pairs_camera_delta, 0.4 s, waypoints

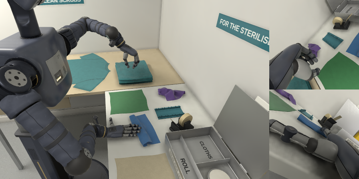R -54 277 1042, 47 64 61, 86 -48 -15, 96, tips 123 12 37, 27 143 96, 5 156 99, -17 147 96, -40 123 85. L -22 -143 1088, 1 83 56, -100 -4 9, 17, tips 15 -31 124, 21 -62 125, 4 -63 125, -13 -63 121, -27 -65 109. Base. Camera 1611, -1 -83 -56

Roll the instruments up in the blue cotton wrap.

R: position x=+0 y=+1 z=+1 rotation rx=+0.0 ry=-0.3 rz=+0.5 thumb thumb_x=+0 thumb_y=+0 thumb_z=+0 index index_x=+0 index_y=+1 index_z=-1 middle middle_x=+0 middle_y=+2 middle_z=-3 ring ring_x=+0 ring_y=+1 ring_z=-2 little little_x=+0 little_y=-1 little_z=+1 | L: position x=+0 y=+0 z=+0 grip=-1 thumb thumb_x=+0 thumb_y=-1 thumb_z=+0 index index_x=+0 index_y=+0 index_z=+0 middle middle_x=+0 middle_y=+1 middle_z=+0 ring ring_x=+0 ring_y=+0 ring_z=+0 little little_x=+0 little_y=+1 little_z=+0 | base forward=+0 left=+0 turn_left=+0.0
